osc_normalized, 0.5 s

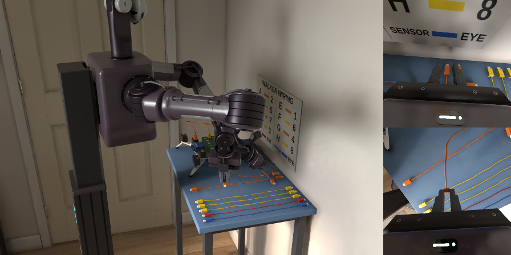R 367 -153 82, 13 20 -97, 83 -56 0, 12. L 629 -77 40, 83 -13 -54, -16 -99 0, 24. Base. Camera -182 -1215 789, 34 86 -38, 93 -37 -2

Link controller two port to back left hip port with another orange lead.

[0.000, 0.000, 0.000, 0.000, 0.000, 0.000, 1.00, -0.007, -0.013, -0.118, 0.003, 0.005, -0.012, 0.66, 0.000, 0.000, 0.000]
